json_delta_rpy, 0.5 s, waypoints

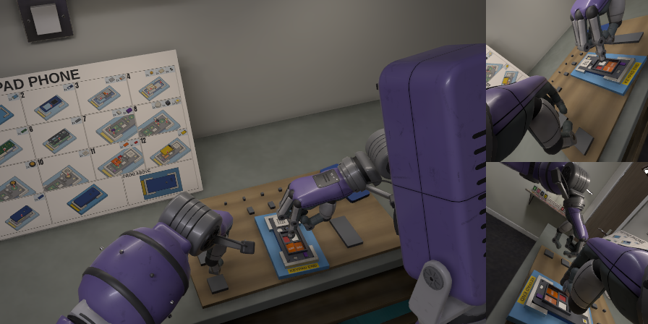R 457 42 63, 8 36 -93, 19 91 37, 0, tips 21 44 80, 17 48 125, 6 44 75, -10 40 67. L 466 183 44, 0 0 -100, -83 55 0, 6, tips 17 -32 107, 18 -62 108, 6 -44 74, -10 -40 66. Base. Camera -103 397 761, 71 -32 -63, -41 -91 0

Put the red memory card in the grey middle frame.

{"right": {"position": {"x": 0.4, "y": -8.9, "z": -22.0}, "thumb": {"thumb_x": 0.9, "thumb_y": 0.1, "thumb_z": 0.3}, "index": {"index_x": -0.4, "index_y": 0.1, "index_z": 0.3}, "middle": {"middle_x": -0.1, "middle_y": -0.2, "middle_z": 0.0}, "ring": {"ring_x": 0.0, "ring_y": 0.0, "ring_z": -0.1}}, "left": {"position": {"x": 0.0, "y": 0.0, "z": -0.1}, "thumb": {"thumb_x": 0.0, "thumb_y": -0.4, "thumb_z": 0.0}, "index": {"index_x": -0.5, "index_y": -0.4, "index_z": 0.6}, "middle": {"middle_x": -0.1, "middle_y": 0.5, "middle_z": -0.9}}, "base": {"forward": -0.1, "left": -0.1, "turn_left": 0.0}}
